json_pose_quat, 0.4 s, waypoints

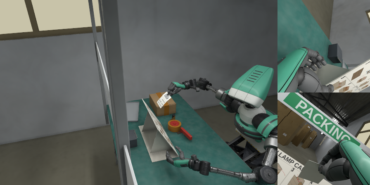R 634 -223 345, 78 12 -61, 61 9 79, 0, tips 15 43 123, 16 54 124, 7 45 63, -10 42 56, -22 41 51. L 732 112 130, 8 -99 9, -88 -3 47, 50, tips 15 -14 125, 21 -79 125, 4 -79 125, -13 -79 122, -28 -82 110. Base. Camera 1107 994 1021, -18 -88 -45, -97 22 -5
{"right": {"position": [0.634, -0.223, 0.345], "rotation": [0.287, 0.587, 0.680, 0.334], "gripper": 0.000, "thumb": [0.015, 0.043, 0.123], "index": [0.016, 0.054, 0.124], "middle": [0.007, 0.045, 0.063], "ring": [-0.010, 0.042, 0.056], "little": [-0.022, 0.041, 0.051]}, "left": {"position": [0.732, 0.112, 0.130], "rotation": [0.617, 0.590, -0.324, 0.407], "gripper": 0.050, "thumb": [0.015, -0.014, 0.125], "index": [0.021, -0.079, 0.125], "middle": [0.004, -0.079, 0.125], "ring": [-0.013, -0.079, 0.122], "little": [-0.028, -0.082, 0.110]}, "base": [0.000, 0.000, 0.000]}

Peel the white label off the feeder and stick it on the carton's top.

{"right": {"position": [0.634, -0.222, 0.345], "thumb": [0.016, 0.051, 0.120], "index": [0.018, 0.045, 0.120], "ring": [-0.011, 0.042, 0.056], "little": [-0.021, 0.041, 0.051]}, "left": {"position": [0.705, 0.132, 0.142], "rotation": [0.555, 0.553, -0.514, 0.349], "middle": [0.004, -0.080, 0.125]}}
